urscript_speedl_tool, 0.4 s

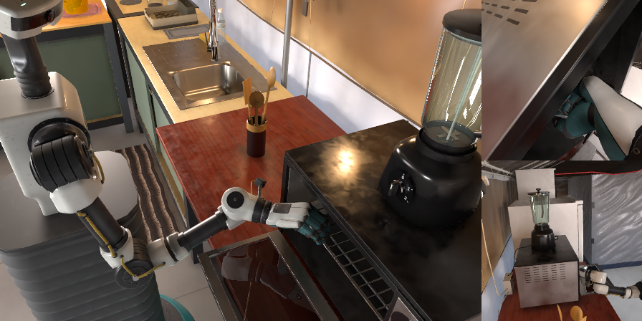R 197 762 672, 71 66 -24, 63 -75 -21, 14, tips 16 32 123, 23 61 125, 5 63 124, -13 59 122, -28 60 110. Camera 886, 0 62 79, 100 0 0

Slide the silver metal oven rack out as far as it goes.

speedl(in_tool([-0.062, -0.051, -0.049, 0.00, 0.00, 0.00]), a=5)
rq_move(255)
set_thumb([0.000, 0.000, 0.000])
set_index([0.000, 0.000, 0.000])
set_middle([0.000, 0.000, 0.000])
set_ring([0.000, 0.000, 0.000])
set_little([0.000, 0.000, 0.000])
